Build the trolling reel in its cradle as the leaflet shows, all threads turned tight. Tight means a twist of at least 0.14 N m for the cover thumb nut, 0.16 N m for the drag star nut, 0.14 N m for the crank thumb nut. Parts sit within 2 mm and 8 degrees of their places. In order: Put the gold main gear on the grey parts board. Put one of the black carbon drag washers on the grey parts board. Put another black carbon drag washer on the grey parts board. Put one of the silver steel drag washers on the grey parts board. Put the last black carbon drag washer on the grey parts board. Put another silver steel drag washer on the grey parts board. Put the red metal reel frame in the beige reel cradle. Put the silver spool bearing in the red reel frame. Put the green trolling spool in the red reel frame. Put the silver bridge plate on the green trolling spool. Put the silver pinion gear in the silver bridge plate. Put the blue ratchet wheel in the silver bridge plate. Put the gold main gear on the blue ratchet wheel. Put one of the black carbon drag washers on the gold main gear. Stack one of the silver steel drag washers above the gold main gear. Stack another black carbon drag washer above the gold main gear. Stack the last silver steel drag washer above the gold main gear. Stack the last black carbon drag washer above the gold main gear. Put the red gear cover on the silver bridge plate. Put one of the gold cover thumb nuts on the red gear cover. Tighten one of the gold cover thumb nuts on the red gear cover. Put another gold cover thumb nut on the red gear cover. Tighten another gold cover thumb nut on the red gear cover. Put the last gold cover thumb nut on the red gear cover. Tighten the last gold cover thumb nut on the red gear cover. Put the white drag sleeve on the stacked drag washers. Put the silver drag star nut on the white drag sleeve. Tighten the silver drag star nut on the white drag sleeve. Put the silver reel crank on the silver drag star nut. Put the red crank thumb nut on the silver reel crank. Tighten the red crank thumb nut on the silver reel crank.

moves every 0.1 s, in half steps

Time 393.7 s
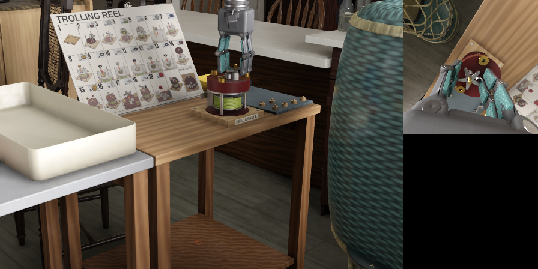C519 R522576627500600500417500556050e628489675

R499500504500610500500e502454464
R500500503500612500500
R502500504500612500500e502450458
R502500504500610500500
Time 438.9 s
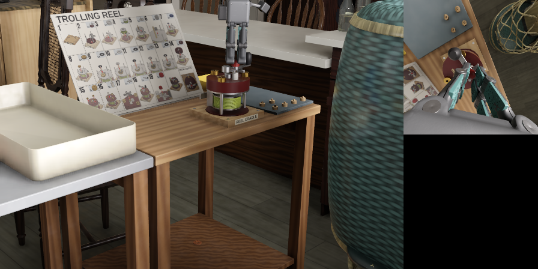C519 R522570628500600500500500400015e612439592

R500500500500498500510
hold
hold
hold
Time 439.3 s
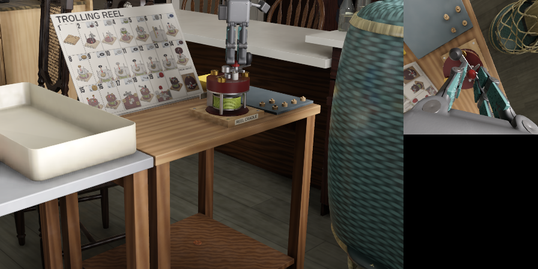C519 R523570628499600500500500400025e612439592

hold
R498500499
hold
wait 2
R500474500501498498500e521498509
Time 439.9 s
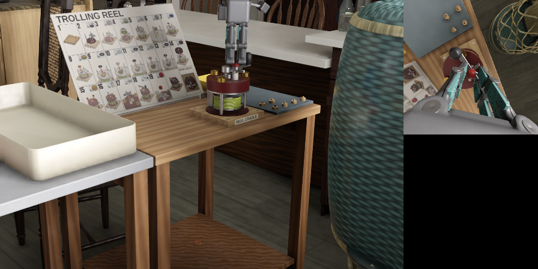C519 R522569628500600500501500400025e612439592

R500450500501496498509e549498535
R506452505500484500500e557502551
R513470513500470500500e550506553
R517486521500454500500e545512562
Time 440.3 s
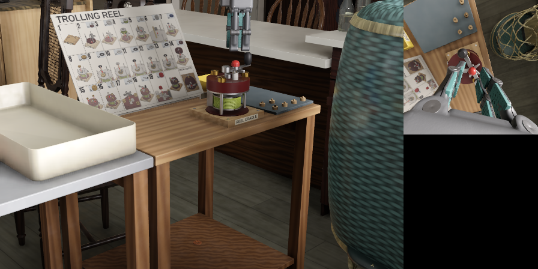C519 R524560630500600501517501401034e622439601

R520494523500442500500e547516574
R524502528500436500500e545522580
R524506528498436499500e542526577
R520508523500444497500e537526566
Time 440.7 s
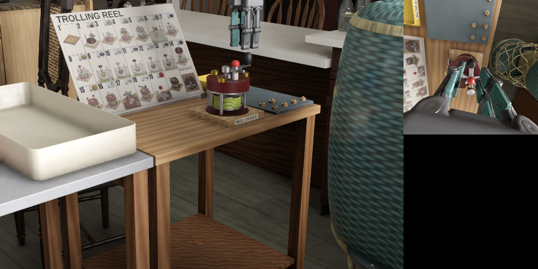C519 R529561636500600500559500419034e632443617

R517508518501456498500e528522552
R512506511500468500500e521516536
R507502508500480500500e513510523
R503500502e506504512
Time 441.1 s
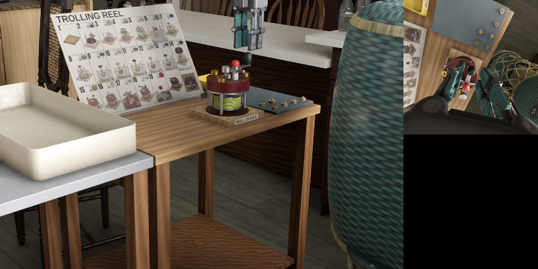C519 R531562638500600500575500434034e637447625

R500500500500498500500e502500504
Re498500499
hold
hold
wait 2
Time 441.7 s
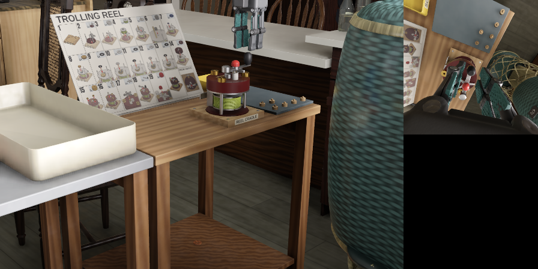C519 R531562638500600500575500434034e637447626

R501510498
R501520498500498500500
R500526500
R500524500
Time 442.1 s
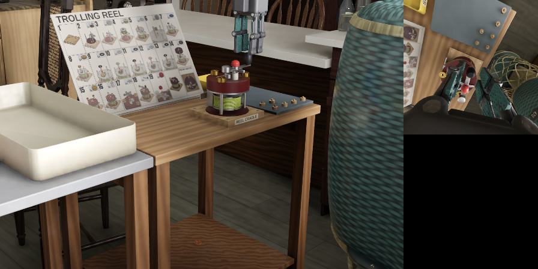C519 R531565638500600500575500434034e636448626

R500524500e488504509
R501522498e490504510
R501516498500498500500e494504505
Re499502502
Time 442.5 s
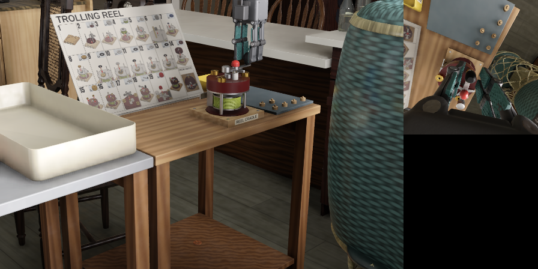C519 R532570638500600500576500435034e634448628

hold
R500498500500500500480
hold
hold
hold
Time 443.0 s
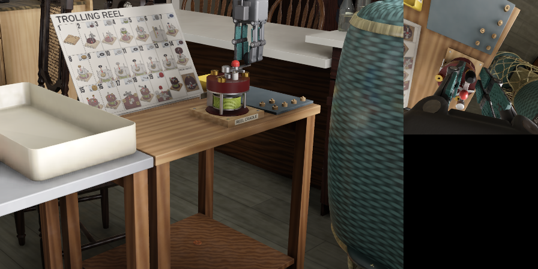C519 R532570638500600500576500435034e634448628

hold
hold
hold
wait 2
R501500498500504500500
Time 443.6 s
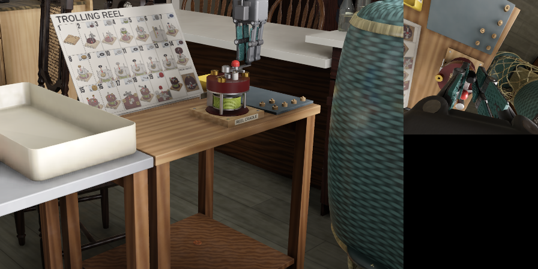C519 R532570638500600500576500435019e634448628

R502500497500508500500
R502500497500510500500
R502500497500510500500
hold
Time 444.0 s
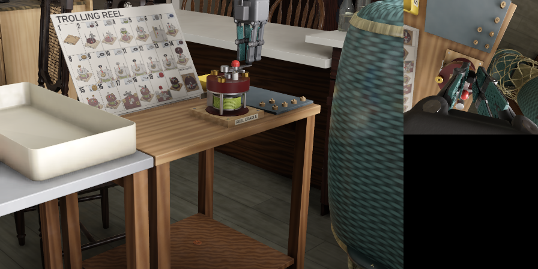C519 R532570638500600500571500430019e634447626

R501500498501502498510
R501500498500500500508
R500500500500500500500
R500498500
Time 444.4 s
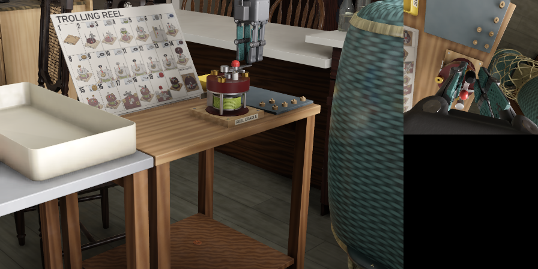C519 R532570638500600500571500429027e633447625

hold
hold
hold
hold
hold
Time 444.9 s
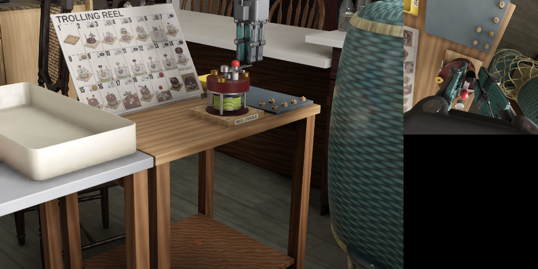C519 R532570638500600500571500429027e633447625

R500474500e516500499
R498450499500496500500e530498497
R496452495500480500500e528504509
R493472490500462500500e519514527
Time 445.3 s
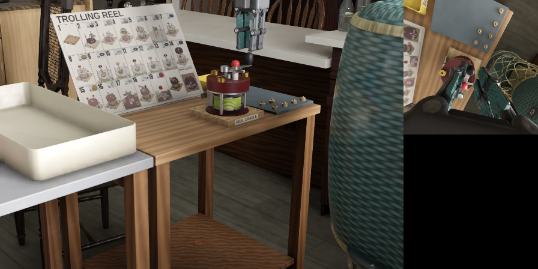C519 R532562637500600500578500437027e638447625

R487486490500442500500e515524547
R487490487500428500500e509530557
R487494485501422498500e504536564
R487498485501420498500
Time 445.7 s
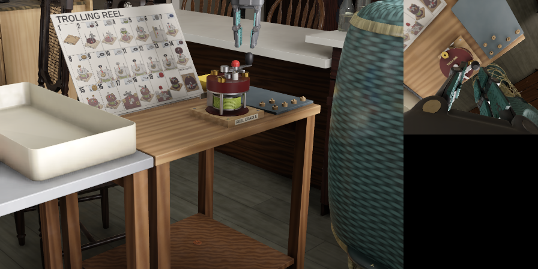C519 R529560634500600501599500485027e640453637

R485500486500420500500
R485502486498420499500e494538558
R487502485498422499500e491540558
R484506485500422500500e488540552
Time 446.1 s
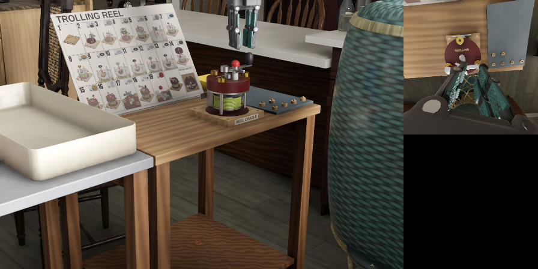C519 R526560632500600500590500543027e639461649

R484508485500422500500e486540547
R487510485500422500500e483538545
R487512487500432500500e484532538
R490512490500444500500e484528531
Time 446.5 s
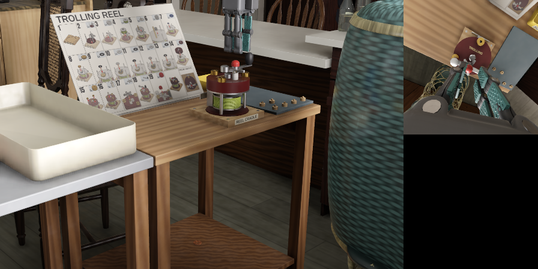C519 R523562629500600500556500583027e635469658

R493510492500460500500e489522522
R496510495500476500500e492514514
R498506496500488500500
hold
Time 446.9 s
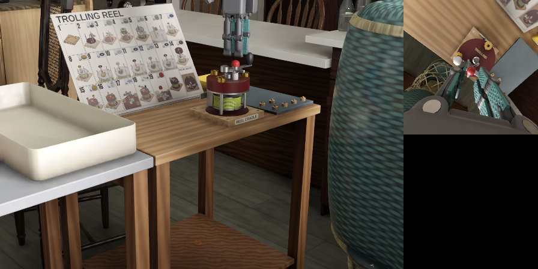C519 R523564628500600500541500591027e633472661

hold
hold
R500500500
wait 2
R500508500
R500518500
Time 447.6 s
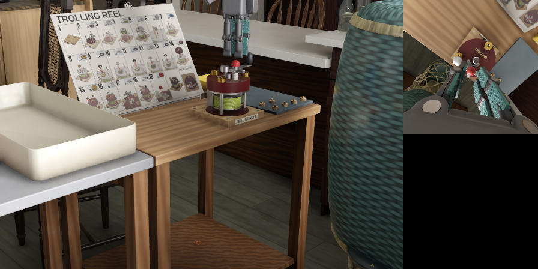C519 R523565628500600500542500591027e633472661

R500522500
R499520502
R500512500
R500504500
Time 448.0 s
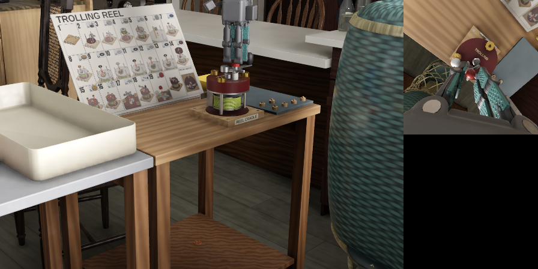C519 R523569628500600500542500591027e632473662

hold
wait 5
R500500500500502500500
R500500500500504500500
hold
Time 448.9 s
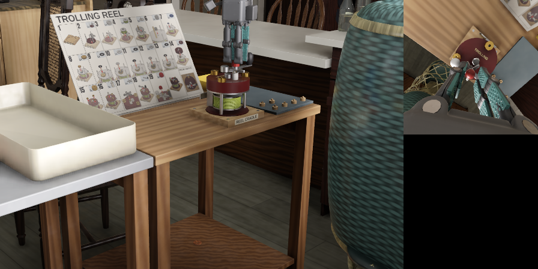C519 R523569628500600500543500590027e632473662

R498500499
R498508499
R500516500500500500482
R500514500
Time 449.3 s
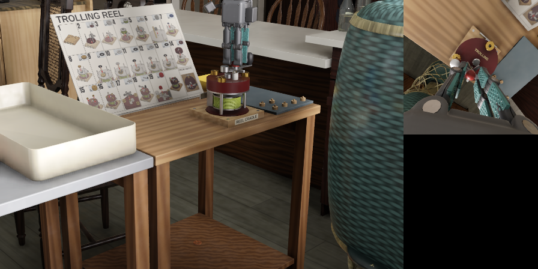C519 R522570628500600500543500590023e631473662

hold
hold
R500502500500504500500
R500502500500530500500e498490489
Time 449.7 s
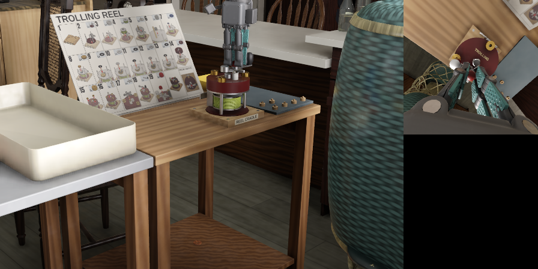C519 R523571628500600500544500590017e631473662

R500502500500558500500
R500502500500572500500e496464462
R500502500500574500500
R500502500500574500500e492462454
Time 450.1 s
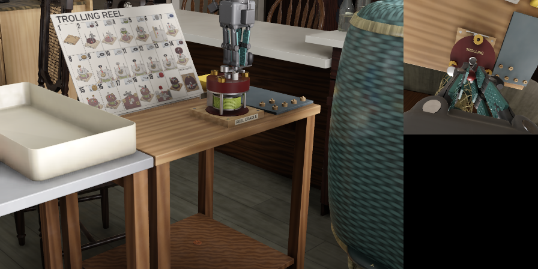C519 R523571628500600500580500560017e631466654

R500502500500570500500
R500502500500544500500
hold
hold
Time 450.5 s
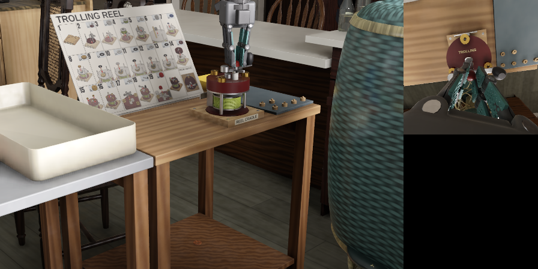C519 R523571628500600500595500530017e630461648

R500500500
hold
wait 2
R500500500500500500510
R500500500500500500507
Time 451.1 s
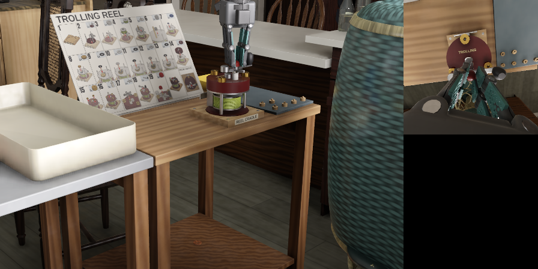C519 R523571628500600500595500530021e630461648

hold
hold
R500500500500496500500
R500500500500464500500
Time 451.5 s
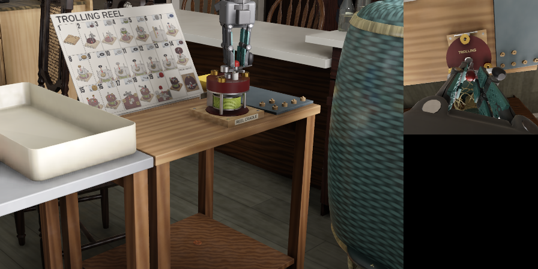C519 R523571628500600500594500534024e630461648

R498502499501422498500e506542552
R498502499501396498500
R500502500500392500485e506558565
R500498497500426500500
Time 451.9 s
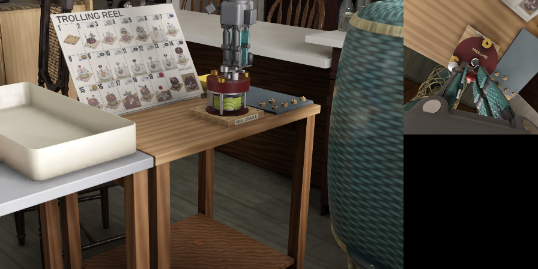C519 R523571628500600500549500587018e631471660

R500500500500470500500
hold
R500500500500502500500
R500500500500526500500e498490489
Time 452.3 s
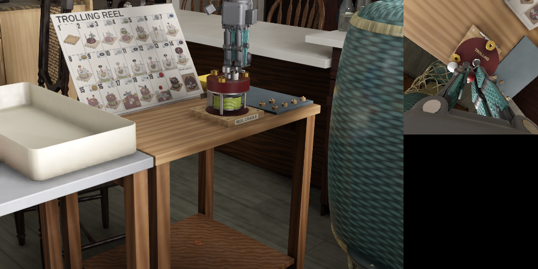C519 R523571628500600500545500589017e631473662

R500500500500554500500
R500500500500570500500e496464459
R500500500500574500500
R500500500500576500500e494460452
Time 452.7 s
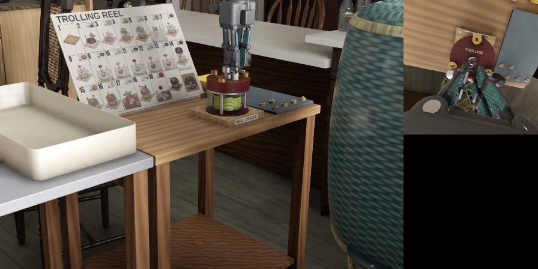C519 R523571628500600499582501557017e631467655

R500500500501574498500
R500500500501550498500e492472464
R500498500503522500500
hold
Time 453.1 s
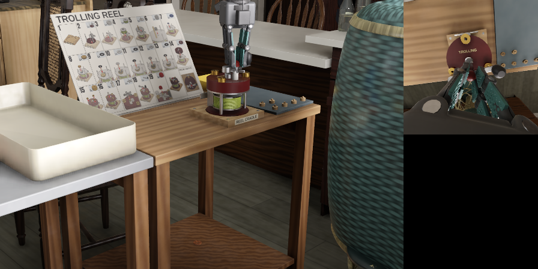C519 R523571628500600500595500530017e630461648

hold
R497500500500500500500
R494500498499500502500
hold
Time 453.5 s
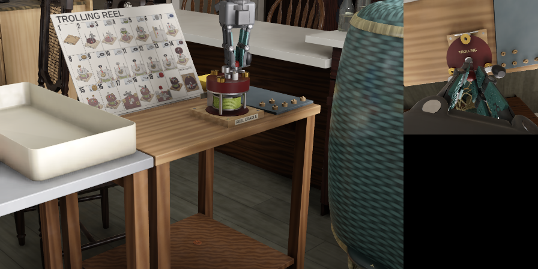C519 R522571628500600500596500529017e629461648

hold
R500500500
R500500500501498498500
hold
hold
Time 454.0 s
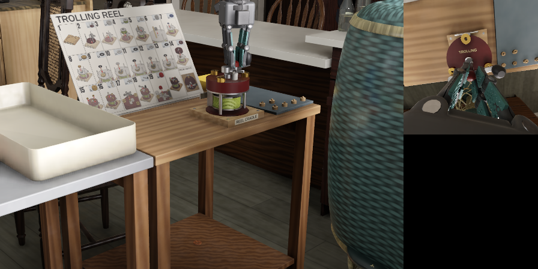C519 R522571628500600500595500530017e629461648

hold
R500498500500500500510
R500498500500500500508
hold
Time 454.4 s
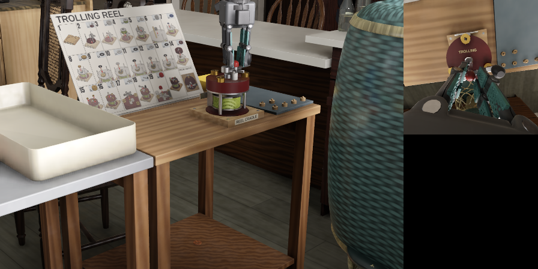C519 R522571628500600500595500530025e630461648

R500500500
hold
hold
hold
R498488499
